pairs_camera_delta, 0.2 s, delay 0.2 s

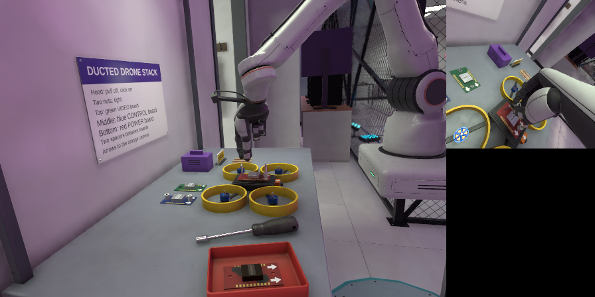R 76 18 867, 8 96 27, -7 -27 96, 3, tips 21 54 176, 34 78 178, 8 79 177, -15 61 80, -31 59 73. Base. Camera 1215, -8 -97 -25

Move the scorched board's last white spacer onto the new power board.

position x=-6 y=+2 z=-2 rotation rx=-0.7 ry=-0.2 rz=+1.0 grip=-3 thumb thumb_x=+1 thumb_y=+8 thumb_z=-2 index index_x=-1 index_y=-4 index_z=-2 middle middle_x=+0 middle_y=-3 middle_z=-1 ring ring_x=+0 ring_y=+0 ring_z=+0 little little_x=+1 little_y=+0 little_z=+0 | base forward=+0 left=+0 turn_left=+0.0
